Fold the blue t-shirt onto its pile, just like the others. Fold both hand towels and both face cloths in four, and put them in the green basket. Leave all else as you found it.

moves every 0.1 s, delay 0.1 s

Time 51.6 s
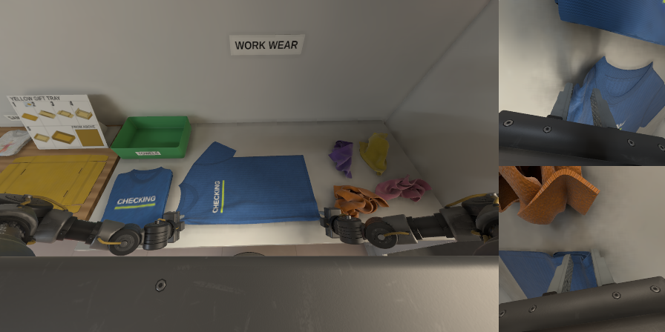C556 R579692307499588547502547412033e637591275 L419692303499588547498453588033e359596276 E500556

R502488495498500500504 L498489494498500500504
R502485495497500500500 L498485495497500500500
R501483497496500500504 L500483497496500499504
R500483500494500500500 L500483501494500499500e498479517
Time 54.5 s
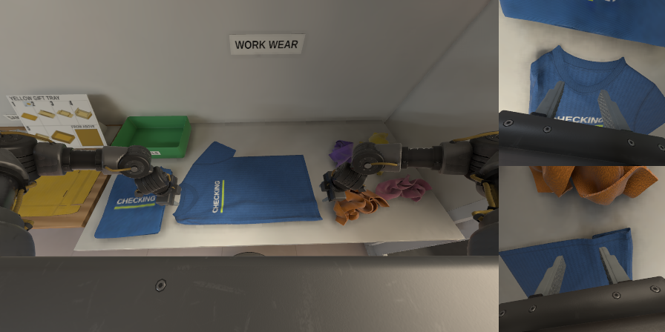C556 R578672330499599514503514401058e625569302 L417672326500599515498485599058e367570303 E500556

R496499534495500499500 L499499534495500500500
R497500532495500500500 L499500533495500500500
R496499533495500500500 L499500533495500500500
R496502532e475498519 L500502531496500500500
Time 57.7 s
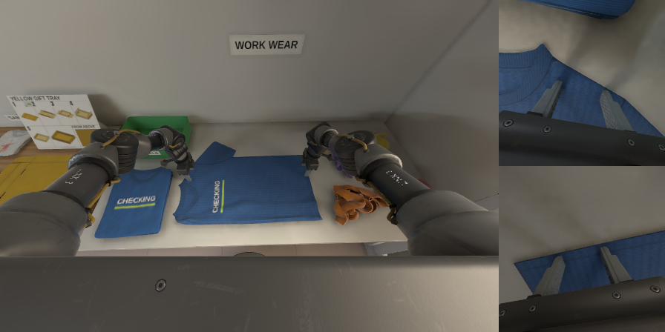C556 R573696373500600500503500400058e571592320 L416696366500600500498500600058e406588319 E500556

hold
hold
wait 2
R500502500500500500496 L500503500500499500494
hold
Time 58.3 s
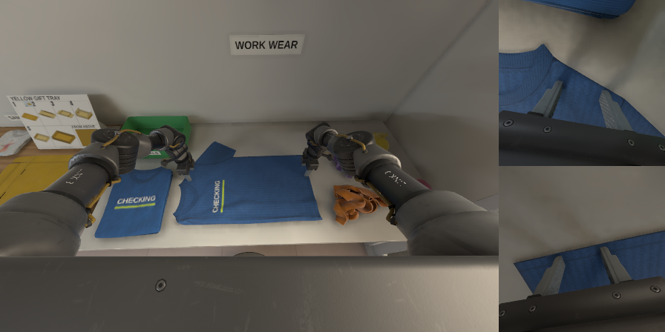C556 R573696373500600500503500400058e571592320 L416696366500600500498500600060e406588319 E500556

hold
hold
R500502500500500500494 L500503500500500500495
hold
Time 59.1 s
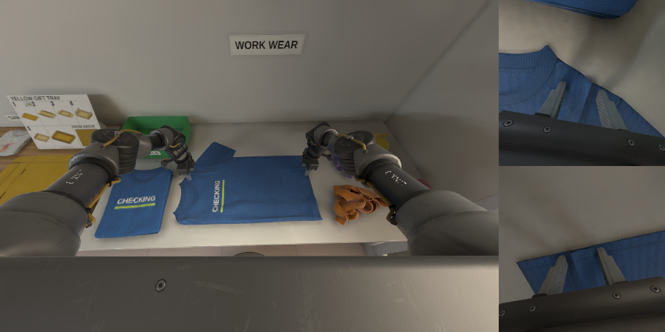C556 R573696373500600500503500400044e571592321 L416696366500600500497500600045e406588319 E500556

hold
hold
R500502500500500500495 L500503500500500500494
hold
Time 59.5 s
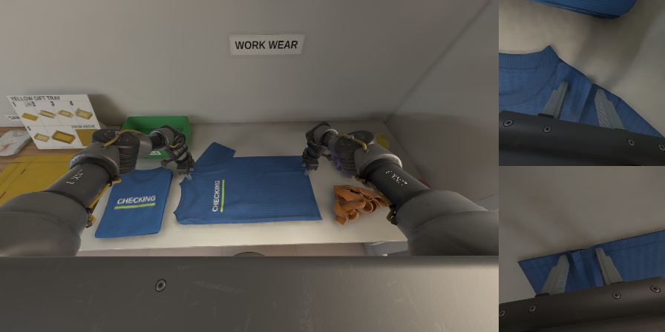C556 R573696373500600500503500400039e571591320 L416696366500600500497500600039e406588319 E500556

R500503500
hold
R500502500500500500495 L500503500500500500495
hold
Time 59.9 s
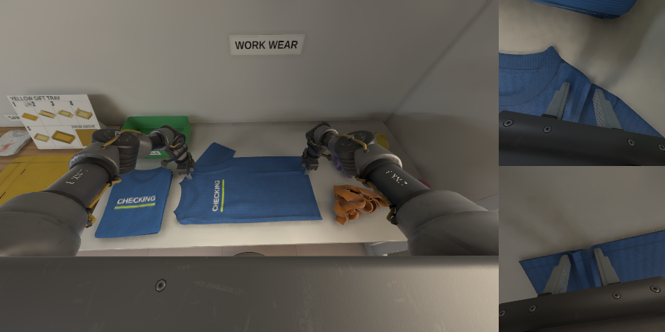C556 R573696373500600500503500400034e571591321 L416696366500600500497500600034e406588319 E500556

hold
hold
R500502500499500500495 L500503500500500500495
hold
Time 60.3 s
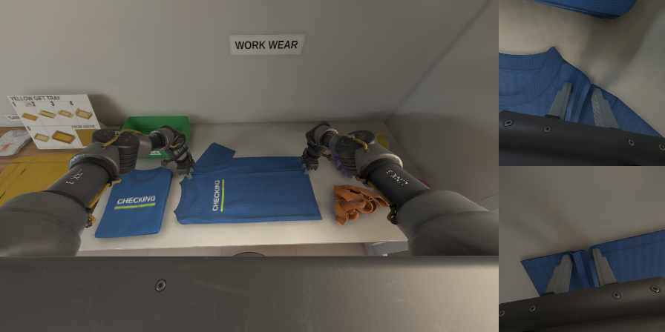C556 R573696373500600500503500400029e570592320 L416696366500600500497500600029e406588319 E500556

R500503500500500500500
hold
hold
R500503500500500500495 L500503501500500500495
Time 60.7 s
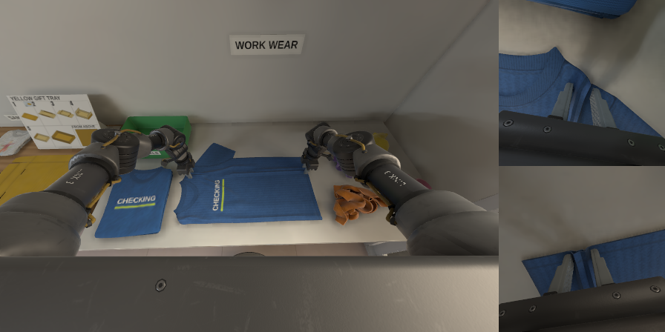C556 R573696373500600500503500400029e570592320 L416696366500600500498500600029e406588319 E500556

R500502500
hold
hold
R500502500500500500494 L499503500500500501495
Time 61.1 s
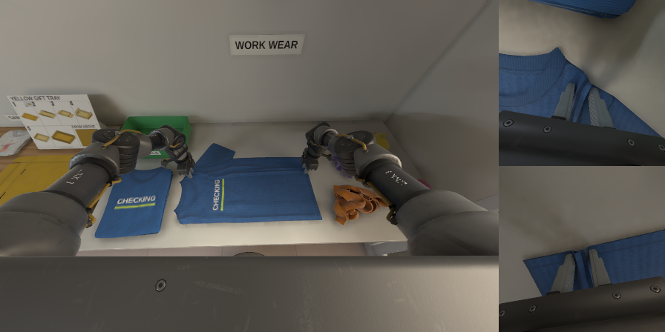C556 R573696373500600500503500400024e571592320 L416696366500600500498500600024e406588319 E500556

hold
L500503500500500500500
hold
R500503499499500500495 L499503500500500500494
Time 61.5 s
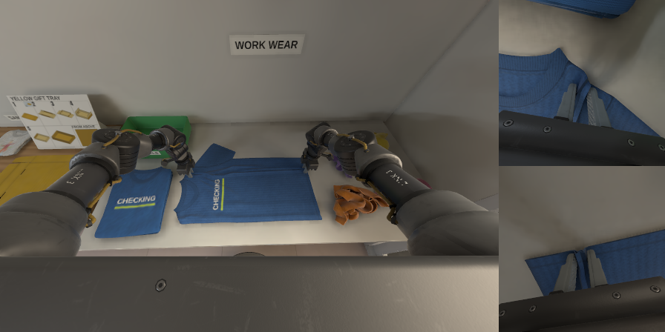C556 R573696373500600501503501400018e571591320 L416696366500600500498500600019e406588319 E500556

hold
R500502500
hold
hold
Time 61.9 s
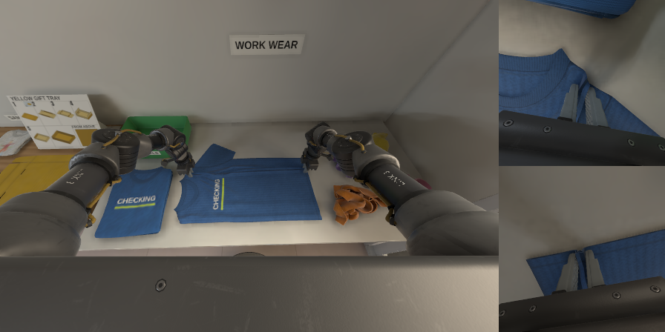C556 R573696373500600500503500400014e569592320 L416696366500600500498500600014e406588319 E500556

hold
R500502500500500500496 L500503500500500500496
hold
R501503500500500500496
hold
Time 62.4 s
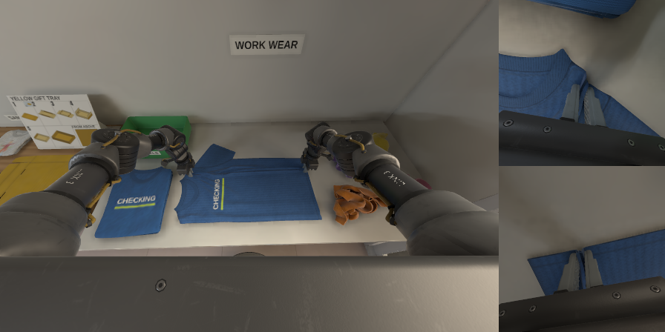C556 R573696373500600500503500400010e570592320 L416696366500600500498500600010e406588319 E500556

R500502499500500500495 L499503501500500500495
R501502500500500500495 L499503501500500500495
R501502500500500500495
hold
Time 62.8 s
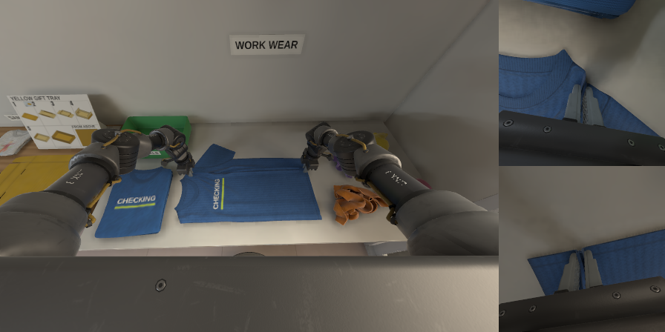C556 R573696373500600500503500400007e570592320 L416696366500600500498500600006e406588319 E500556

hold
hold
hold
R500503500 L500503500
hold
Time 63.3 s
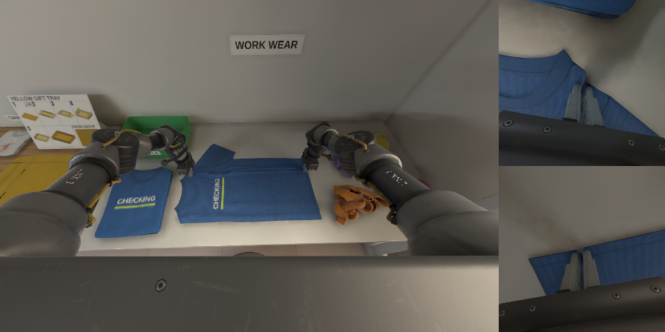C556 R573696373500600500503500400006e571592320 L416696366500600500498500600006e406588319 E500556

hold
hold
hold
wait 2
R501499496 L500499498
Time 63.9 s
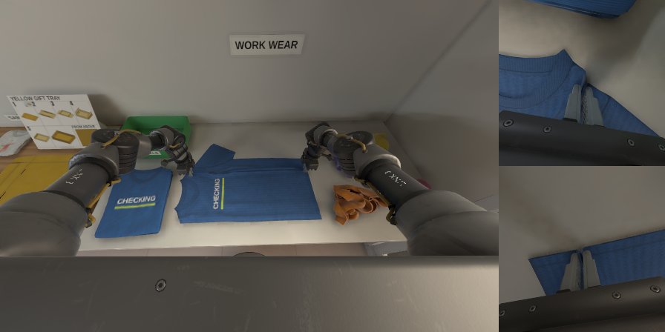C556 R573696373500600500503500400006e570592320 L416696366500600500498500600006e406588319 E500556

R501494494 L500494495
R501487492 L500487492500500500490e481484500
R500481489 L500481488
R501478487 L500479486
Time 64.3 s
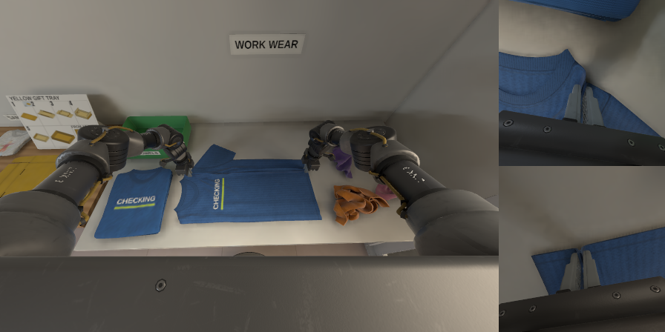C556 R573692369500600500503500400006e583585320 L416692363500600500498500600005e398582318 E500556

R501478486 L499479486
R501479487 L499479487
R500480487 L500481487
R501482486499500500500 L500481487499500500500
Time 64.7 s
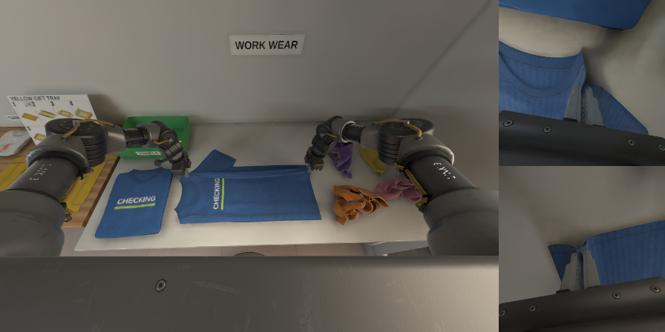C556 R574683364500600500503500400006e596578319 L416683357500600501498499600005e389576316 E500556

R501482486 L500482485
R501482485498500500500 L500482485498500500500
R501482485 L500482485
R500482486 L500482486498500500500
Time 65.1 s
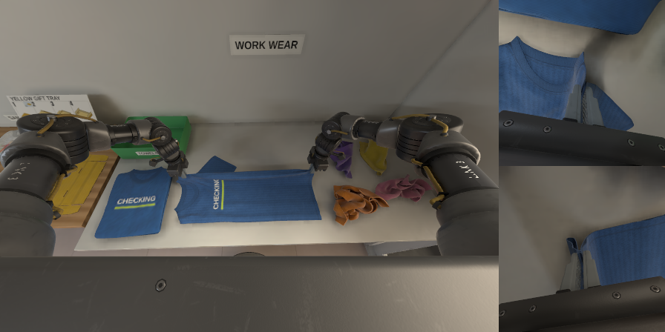C556 R574675358500600499503499400006e603573317 L416675351500600499498501600005e383571315 E500556

R501483485498500500500 L500482485498500500500
R501482485 L500483484
R501483484498500500500e512486496 L500483485498500500500
R500483484498500500500 L500483485498500500500
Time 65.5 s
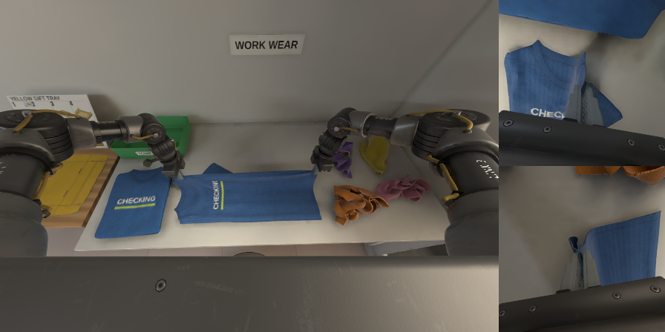C556 R574668351500600497503497400006e609568315 L416668345500600497497503600005e378566312 E500556

R501482484498500500500 L500483484498500500500e492487497
R501483484498500500500 L500483484498500500500
R501483484 L500483484498500500500
R501484484498500500500 L500483484498500500500
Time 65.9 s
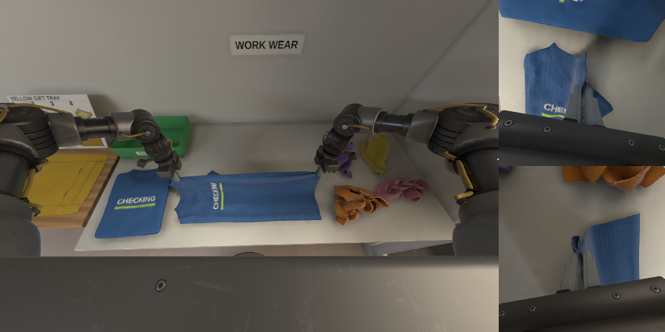C556 R574660345500600495503495400006e614563313 L416661338500600495497505600005e374561310 E500556

R501483484 L500483484498500500500
R500483483498500500500 L500483483498500500500
R500484482498500500500e508486496 L500484483498500500500
R501484483498500500500e506481498 L500484483498500500500
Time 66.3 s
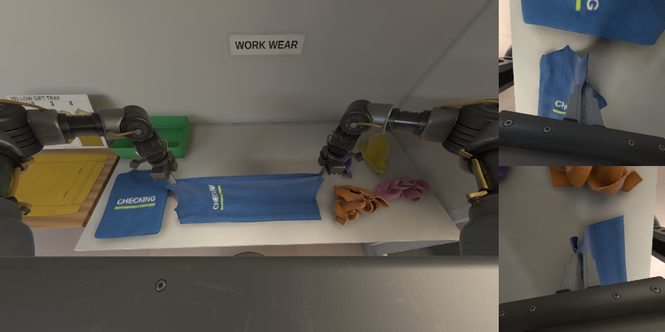C556 R574653338500600493503493400006e618559310 L416654332500600493497507600005e370558308 E500556

R501484483498500500500e507483496 L500484483498500500500e496484498
R501484482e507483495 L500484482498501500500e496480498
R501484482498500500500e506481496 L501484482498501500500e497483498
R501485481498500500500e506485495 L501485481498500500500
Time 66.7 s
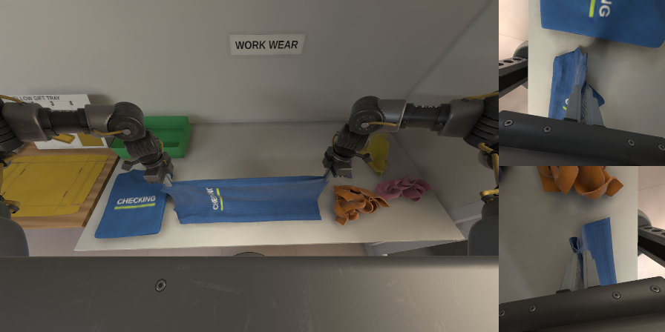C556 R575647330500600490503490400006e621551309 L416647324500600491498509600005e368551306 E500556

R501485481498500500500e507488494 L500485482498500500500
R500485481498500500500e506485495 L500485482498500500500e496485496
R500485481e504482496 L500485482498500500500e497482496
R501485481498500500500e505485495 L500485481498500500500e497486495
